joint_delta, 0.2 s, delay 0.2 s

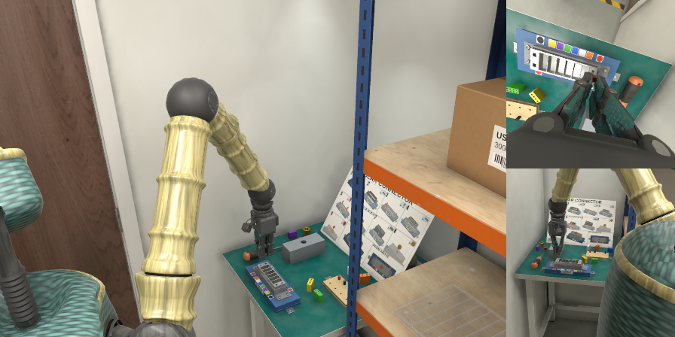R joints 146 9 -25 111 12 -35 35, 639 -487 110, 0 0 -100, 94 34 0, 7. Torso joints 561. Camera -611 -378 1009, 90 -6 -43, -10 -99 -6

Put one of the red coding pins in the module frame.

R489508506500494514506493
